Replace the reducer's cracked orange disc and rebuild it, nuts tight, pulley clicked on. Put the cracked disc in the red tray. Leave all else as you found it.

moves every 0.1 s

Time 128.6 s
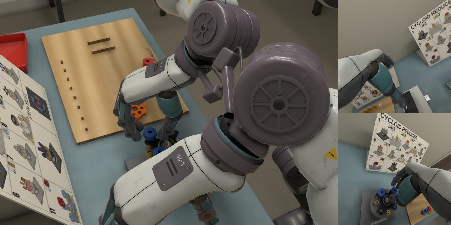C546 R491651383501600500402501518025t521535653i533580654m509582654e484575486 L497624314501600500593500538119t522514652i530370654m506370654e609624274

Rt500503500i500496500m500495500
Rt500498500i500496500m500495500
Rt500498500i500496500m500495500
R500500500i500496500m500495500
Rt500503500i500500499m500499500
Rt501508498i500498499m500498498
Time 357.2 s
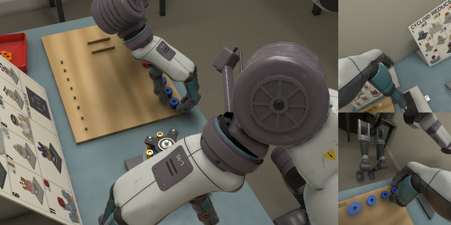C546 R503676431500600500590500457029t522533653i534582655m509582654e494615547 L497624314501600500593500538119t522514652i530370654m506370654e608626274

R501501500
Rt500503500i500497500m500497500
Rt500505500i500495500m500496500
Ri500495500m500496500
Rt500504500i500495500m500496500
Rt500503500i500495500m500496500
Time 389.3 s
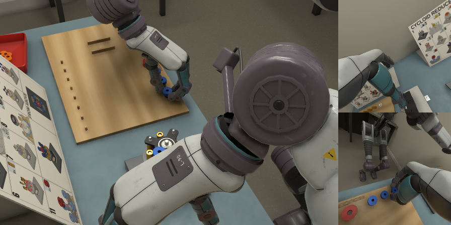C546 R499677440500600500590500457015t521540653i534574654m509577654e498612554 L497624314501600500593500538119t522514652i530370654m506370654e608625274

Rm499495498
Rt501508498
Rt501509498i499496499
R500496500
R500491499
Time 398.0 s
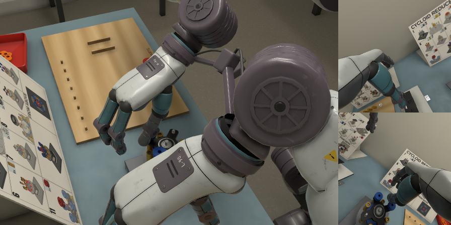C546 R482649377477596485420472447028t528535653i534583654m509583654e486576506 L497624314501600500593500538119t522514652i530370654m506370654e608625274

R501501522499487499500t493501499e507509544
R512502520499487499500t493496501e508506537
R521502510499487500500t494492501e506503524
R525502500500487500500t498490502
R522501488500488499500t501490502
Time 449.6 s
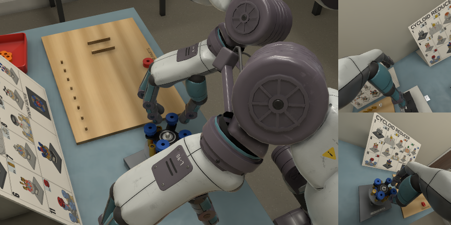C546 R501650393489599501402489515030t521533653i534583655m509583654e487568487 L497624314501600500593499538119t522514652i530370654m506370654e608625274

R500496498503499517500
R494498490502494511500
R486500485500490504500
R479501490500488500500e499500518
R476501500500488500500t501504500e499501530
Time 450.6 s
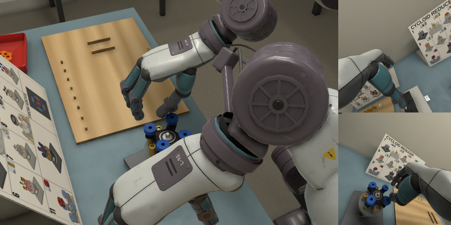C546 R493648396472596494406472483024t522539652i534583655m509583654e489566502 L497624314501600500593500538119t522514652i530370654m506370654e608625274

R522501497500488499500t498493501e494518512
R518501486500488499500t500493501e495514500
R512502478500488500500t503493501
R500502475500488500500t506495501
R489502478499488500500t507500501
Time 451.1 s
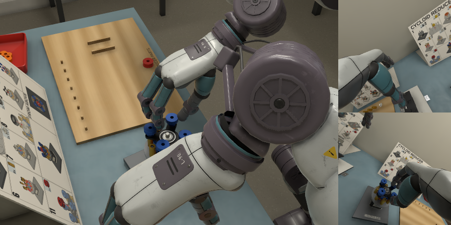C546 R501649389474596490411472463036t518527653i534583655m509583654e487571502 L497624314501600500593500538119t522514652i530370654m506370654e608625274

R480501488499488499500t505504500
R477500500499487499500t502506500e504509535
R482500511499487499500t500505500e507507545
R490500519499488500500t496504499
R502501522499488500500t494499500
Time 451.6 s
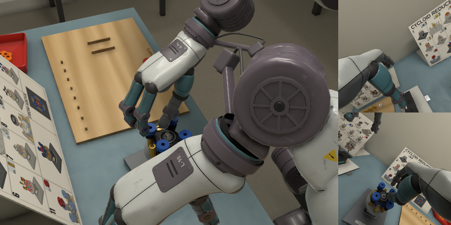C546 R493649389477596485421473445025t527538653i534583655m509583654e488575518 L497624314501600500593500538119t522514652i530370654m506370654e609625274

R512501519499487500500t493495500
R521502509499487499500t495491501
R525502498500487499500t498489502e503500509
R521501486500487499500t502489502
R513501478500488499500t505492502
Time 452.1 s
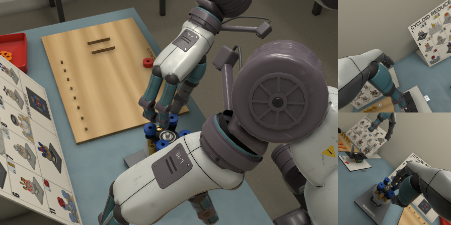C546 R501649392481596480436472429033t515530653i534583655m509583654e491577528 L497624315501600500593500538119t522514652i530370654m506370654e608625274

R500502476499488499500t507498501
R489501480499488500500t506503500
R481501490499488500500t503505500e503501509
R478500500499488499500t500506500e507501519
R482499512499488499500t496506499e511504529
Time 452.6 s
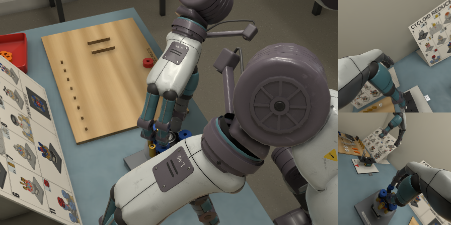C546 R498649383486596476452473417031t529532654i534583655m509583654e491577528 L497624314501600500593500538119t522514652i530370654m506370654e609625274

R489501520499487500500t492502499e512512536
R501501523499487500500t491496500e511518537
R512501520499487499500t493491501e511511528
R522501510500487499500t497489502e507502514
R525501498500488500500t501489502e500504501
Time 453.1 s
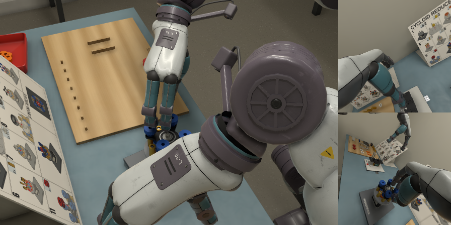C546 R499649392492596473472472408027t515536652i534583655m509583654e496581542 L496624315501600500593499538119t522514652i530370654m506370654e608625274

R521501486500488499500t504492502e492509490
R513502479500488499500t507497501e490501481
R500502477500488499500t506503501e492490477
R490501480500487499500t503506500e494490481
R481499489499488500500t501508499e497498492
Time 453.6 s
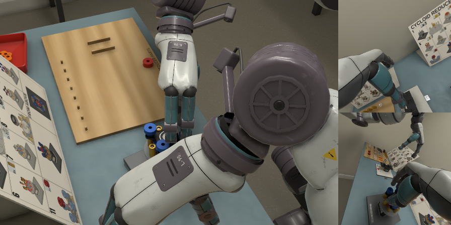C546 R505649384497596473490473404038t524525655i534583655m509583654e492580534 L497624314501600500593499538119t522514652i530370654m506370654e608625274

R478499498498489500500t497507499e498510501
R482500501499493500500t494503499e498512503
R489501499t493499500
Rt495498500
Rt499498500
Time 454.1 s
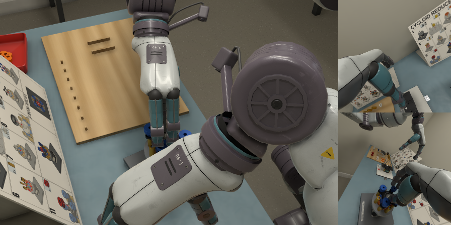C546 R498649382501596472502472404028t520534653i534583655m509583654e491583533 L496624314501600500593499538119t522514652i530370654m506370654e608625274

hold
Rt501499500
R500500501
R501500503t501500500
R501501506500499500500
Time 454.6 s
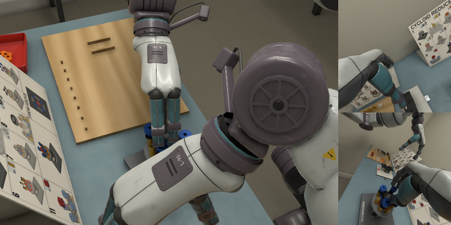C546 R498649382501596472502472404030t521533653i534583655m509583654e492583534 L497624314501600500593499538119t522514652i530370654m506370654e608625274

R498501513500495500500
R497501520500490500500
R504501523500488499500t501495501e505522522
R514501520500488499500t502493502
R523501510500488499500t504493502
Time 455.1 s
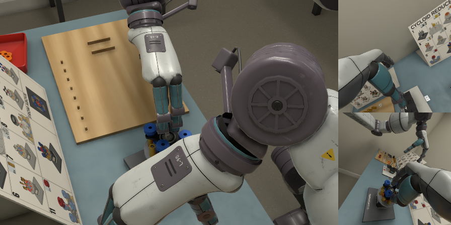C546 R500649391505596472517472406030t518533653i534583655m509583654e493591542 L496624314501600500593499538119t522514652i530370654m506370654e608625274

R525500502501489499500t505496501
R518497499501493500500t505500500
R507494500500497500500t502502500
R500491501t499503499
R496491500502497500500
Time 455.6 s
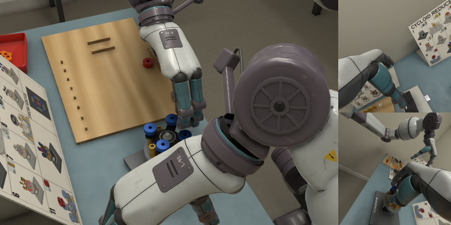C546 R507647392507596473527472408032t523531654i534583655m509583654e493594542 L497624314501600500593499538119t522514652i530370654m506370654e608625274

R489496500508483503500e488501476
R483502501514469507500e481501459
R486505500515460509500e477500445
R494507498514455510500e478499438
R499503498509464507500e484494449
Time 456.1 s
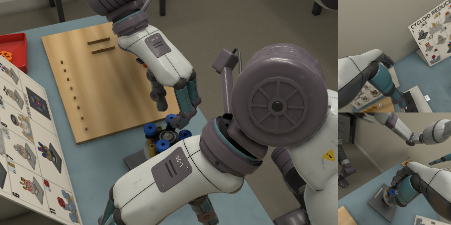C546 R501648393503600495573495432031t522532653i534583655m509583654e485594522 L496624314501600500593499538119t522514652i530370654m506370654e608625274

R502502499505482503500
hold
R500500501
hold
hold
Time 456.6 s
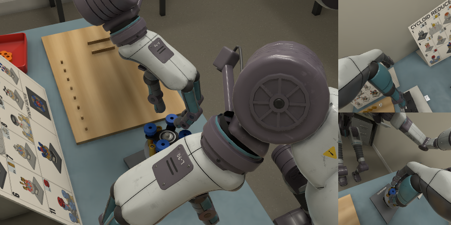C546 R501648394501600499583499444031t522532653i534583655m509583654e483593516 L497624314501600500593500538119t522514652i530370654m506370654e608625274

hold
R500504500
R500508500500501501500
R500510500
R501508500
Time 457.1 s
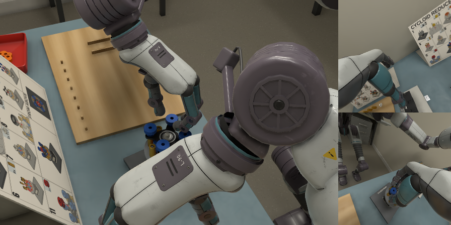C546 R501650393500600500583500444030t522532653i534583655m509582654e483594516 L497624314501600500593500538119t522514652i530370654m506370654e609625274

Rm500502501
R500506500501500500500t500503500i500496500m500499501
Rt500504501i500494500m500498502
Rt500504500i500494499
Rt500505500i500494500m500498501
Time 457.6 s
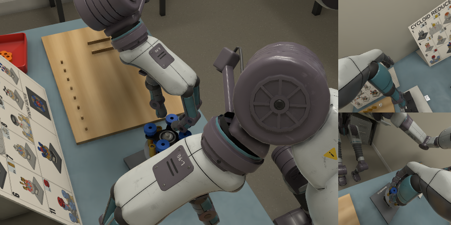C546 R501651393500600499583499444022t522536654i534578655m509577654e483595516 L497624314501600500593500538119t522514652i530370654m506370654e609625274

Rt500506500i500495500m500497501
Ri500496500m500502501
Rt500503499i499498499m501500500
Rt500511496i499495498m500496498
Rt501519494i498491497m499492497
Rt501521493i498490496m499491496
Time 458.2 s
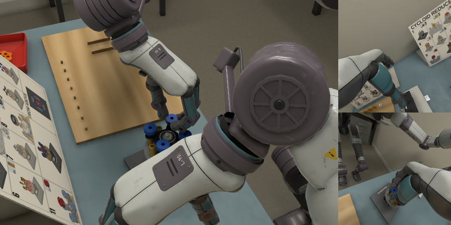C546 R501651393500600499583500444016t522539653i534575654m509576654e483595516 L497624314501600500593500538119t522514652i530370654m506370654e609625274

Ri498490497
Rm500491497
hold
hold
R500503500501518500500
R500503500501537500500e512483530
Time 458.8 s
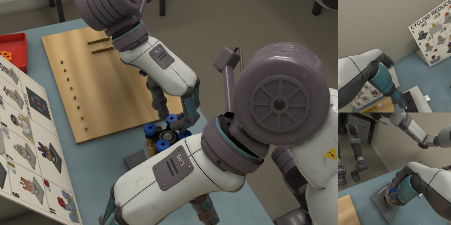C546 R502651393500600500581500442014t521540653i534574654m509575654e483594518 L497624314501600500593500538119t522514652i530370654m506370654e609625274

R500503500500544500500 Le500500500
R500503500500542501500
R500503499500538501500t505520494
R500502499500535500500
R500502499499533500500
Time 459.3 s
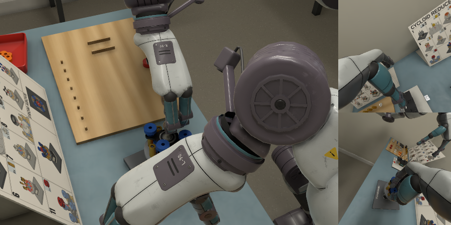C546 R502651393500600501517501401013t520540653i534572654m509575654e491580530 L497624314501600500593500538119t522514652i530370654m506370654e609625274

R500502500499532500500
R500502500500531500500e504490500
R500502499500531501500e495512499
R501502499500534501500e488527494
R501502499500538500500e485529484
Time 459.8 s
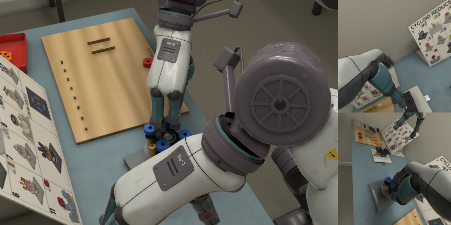C546 R502651393501600500460500408013t520540653i534573654m509575654e491579530 L497624314501600500593500538119t522514652i530370654m506370654e609625274

R500502499501542500500t506520494m499491496
R500503499501544501500
R500503499501546501500
R500503499501547500500e491485443
R500502499502547499500e494482439
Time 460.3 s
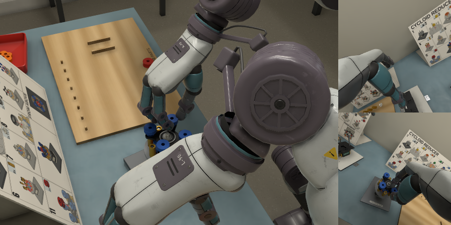C546 R502651393501600498407500463013t521540653i534573654m508575653e486578511 L497624314501600500593500538119t522514652i530370654m506370654e608625274

R500502499502547500500e499477438
R500502499502547500500e502479440
R500501500502547500500
R500501500503537500500t508519494
R500501501503520501500
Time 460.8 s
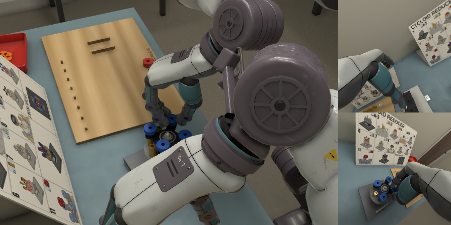C546 R502652392501600498408502539012t517541652i534572654m508576654e485572485 L497624314501600500593499538119t522514652i530370654m506370654e608625274

R500501501
R501501501501501500500t511519494m500489495
hold
R500501502500509499500e506487492
R500501502501523500500e509479481
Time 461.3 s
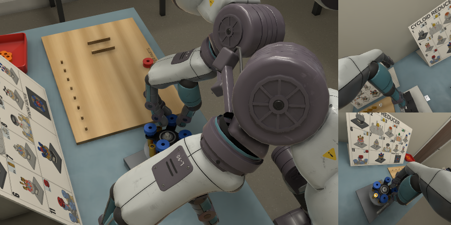C546 R502652393500600499412501547013t518541652i534571654m509576654e486570482 L497624314501600500593499538119t522514652i530370654m506370654e608625274

R500501501501533500500e513474473
R500501501501537500500t513520494e513477472
R501501503501530499500
R502501503501516499500t504518494i499497498m498485494
Rt498513496i499497499m498484494
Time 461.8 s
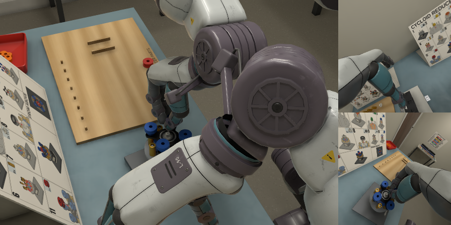C546 R501652393500600499444500583004t531547651i533567652m509577654e491562472 L496624314501600500593499538119t522514652i530370654m506370654e608625274

Rt495511496
Rt494511496
Rt497506498i500499500m500492497
Rt501500500i500500499m500499500
R504500501t501500500i500501500m500501500
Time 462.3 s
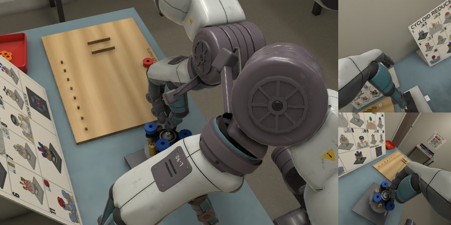C546 R501652393500600500444500583006t531546652i533567652m508578654e491562472 L496624314501600500593499538119t522514652i530370654m506370654e608625274

R504500501t500499500i500501500
Ri500501500m500500499
Rt499498500i500501500m500500499
Rt498494500i500505499m500504499
Rt494489501i500512501m500506500
Rt490487501i500514501
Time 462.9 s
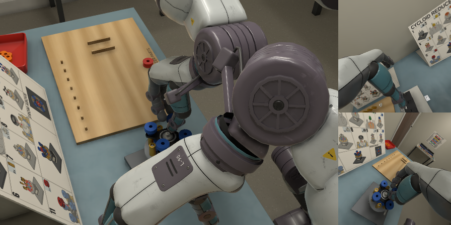C546 R502652393500600500445500583019t529540652i533575653m508583653e491562472 L497624314501600500593499538119t522514652i530370654m506370654e609625274

Rt491491501i500510502m501502501
Rt495496501i500503501m501499501
R501496500t496496501
R501490499t496496501
R501484499i500499500
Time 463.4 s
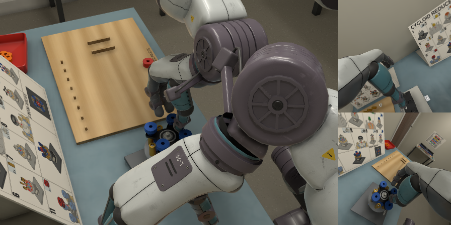C546 R502650393500600500445500583031t521533653i533584654m509584655e491561472 L497624314501600500593499538119t522514652i530370654m506370654e608625274

R500482499
R500486500t501501500e504490505
hold
R500499501
R500500500
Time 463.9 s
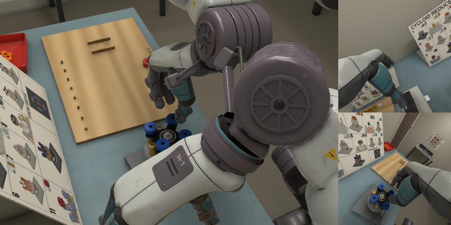C546 R502645393500600500445500583031t521532653i533583654m509584655e492558474 L497624314501600500593499538119t522514652i530370654m506370654e608625274

hold
Rt500499500i500502501m500499499
Rt500490502i498514503m499490493
Rt500473502i496529502m498477473
Rt501462499i493535499m498475455
Rt501466497i494530496m499486453
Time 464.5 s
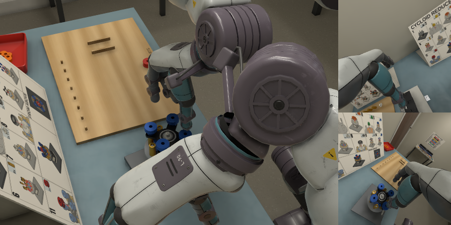C546 R502645393500600500445500583058t521507656i529611657m507560626e492558473 L497624314501600500593500538119t522514652i530370654m506370654e608625274

Rt500479496i496518496m501494472
Rt500491498i495508497m502497488
Rm501498493
hold
hold
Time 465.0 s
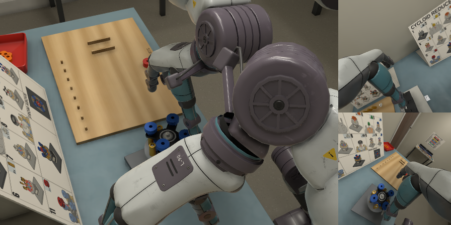C546 R502645393500600500445500583085t521486652i522629653m508554594e492558473 L497624314501600500593500538119t522514652i530370654m506370654e608625274

hold
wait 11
R498500503500495500500t500503501i499489502
R495500506500488500500t500506501i499486502
R491499510500481500500t500509501i500485501
R489499513500475501500t500510500i500488500
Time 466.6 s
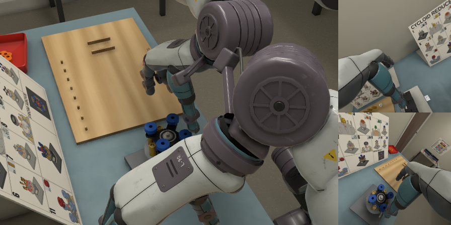C546 R500644395500600500432500574071t522493653i521615654m508554593e492558478 L497624314501600500593500538119t522514652i530370654m506370654e609625274

R486499516500468501500t500510500i500489500e499499543
R485500519500463501500t500510500i500490495e500502554
R484499520499461501500t500511500i501490490e501507563
R484500519499460500500t500510499i502491485e498524570
R484499519499460501500t501510494i503491486e496543575
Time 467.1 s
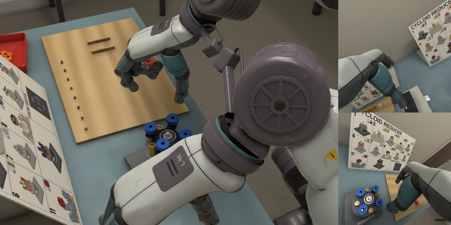C546 R492644404499600501402499518045t522509653i523597644m508554593e491562506 L497624314500600500593500538119t522514652i530370654m506370654e609625274

R484502521499461501500t502511486i502496492e499554578
R484503523498461501500t502511481i501496496
R486505525498460500500t501509486i500498499
R489507529498460500500t500504493
R491510532498461500500t500502500e534535573
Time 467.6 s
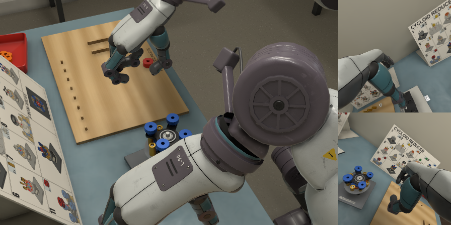C546 R484646416497600500414497449026t524525633i525590635m508554593e497584545 L497624314501600500593500538119t522514652i530370654m506370654e609625274

R493514533498464500500t500500502i501497499m500500499e536530565
R494515532497467500500t500499500i500499500m500501500
R496516532498469499500t500500499
R497517533499470499500t500502499i499501501m500500501
R498517534498471499500t500502499i500501500
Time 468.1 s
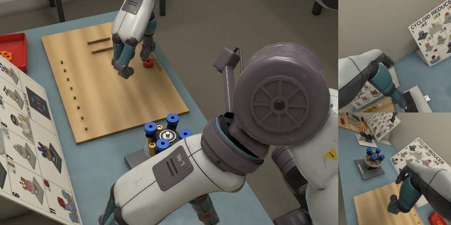C546 R482652431497600497454496412026t524525634i525589635m508555593e513598571 L497624314501600500593500538119t522514652i530370654m506370654e609625274

R499517534498472498500
R499517533499472498500
R499518534499471499500
R499520536499469499500
R501523538500469498500
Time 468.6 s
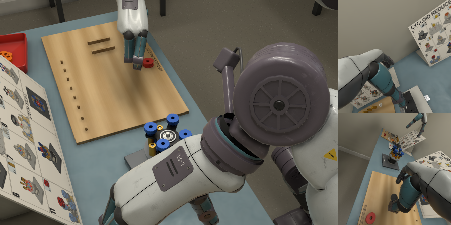C546 R481663451499600494510494401024t524527633i525589635m508554593e523607581 L497624314501600500593500538119t522514652i530370654m506370654e609625274

R504526537500472498500
R507527533500477498500
R509526526501483498500
R508521519501488499500
R507516513501493499500
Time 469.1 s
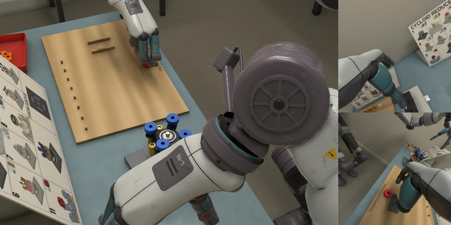C546 R485675466502600494546493411024t524527633i525589635m508554593e527612584 L497624314501600500593500538119t522514652i530370654m506370654e609625274

R504510508501496499500
hold
R500501501
hold
hold
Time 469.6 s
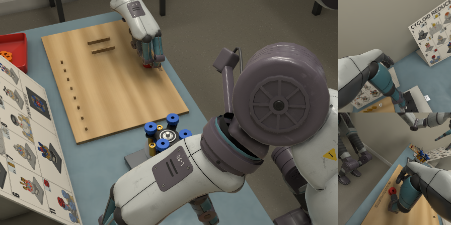C546 R486678468503600495549494413024t524527633i525589635m508554593e527612584 L497624314501600500593499538119t522514652i530370654m506370654e609625274

R500506500
R501512500
R501513500
R500510500
R500505500
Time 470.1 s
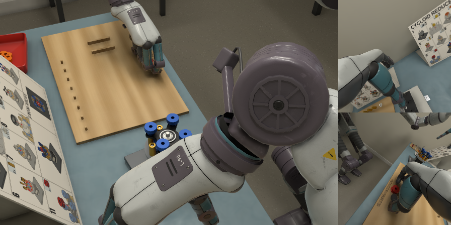C546 R486683468503600495549494413024t524527633i525589635m508554593e527613584 L497624314501600500593500538119t522514652i530370654m506370654e609625274

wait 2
Rt500501501i500498500
Rt500504501i500495500
hold
Rt500504500i500495500
Rt500503500i500495500
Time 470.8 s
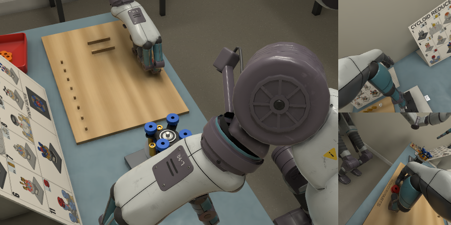C546 R486683468503600495549494413019t524530633i525584635m508554593e527613584 L497624314501600500593500538119t522514652i530370654m506370654e609625274

Ri500495500
Rt500502500i500495500
Rt500503500i500495500
Rt500504500i500495500
Rt500500501i500499500
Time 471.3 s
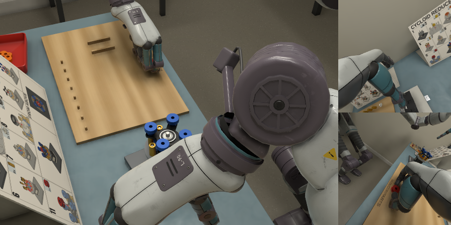C546 R486683468503600495549494413012t524534633i526577636m508554593e527613584 L497624314501600500593500538119t522514652i530370654m506370654e609625274

Rt500501500i500499499m500500499
Rt501503499i501497498m500500496
Rt501504498i501495497
Ri501495498m500500496
Rt501504499i501494498m500500496
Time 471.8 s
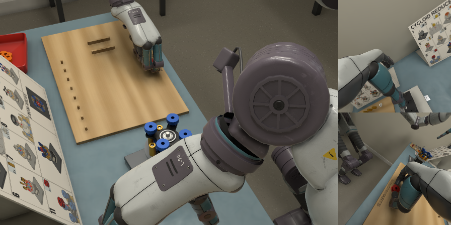C546 R486683468503600495549494413010t524536632i527577635m508554589e527613584 L497624314501600500593500538119t522514652i530370654m506370654e609625274

Rt500504499m500500496
Rm500500496
Rm500500496
hold
Rm500500496
